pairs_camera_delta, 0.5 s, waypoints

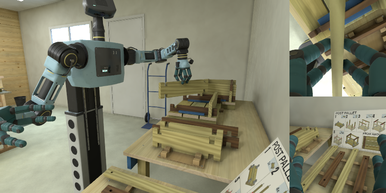R -283 70 455, 100 6 -1, -2 32 -95, 112, tips 19 -66 131, 19 66 131, -19 66 131, -19 -66 131. L 234 -91 1061, 8 97 23, 56 15 -82, 11, tips 19 13 130, 19 -14 131, -19 -14 131, -19 13 131. Base. Camera 399, -1 -98 -20

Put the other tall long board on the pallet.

R: position x=+0 y=+0 z=+0 rotation rx=+0.0 ry=+0.1 rz=+0.0 | L: position x=+28 y=-17 z=+161 rotation rx=+0.4 ry=-26.2 rz=-5.5 grip=-11 thumb thumb_x=+0 thumb_y=-27 thumb_z=-15 index index_x=+0 index_y=+40 index_z=-29 middle middle_x=+0 middle_y=+41 middle_z=-30 ring ring_x=+0 ring_y=-39 ring_z=-28 | base forward=+0 left=+0 turn_left=+0.0
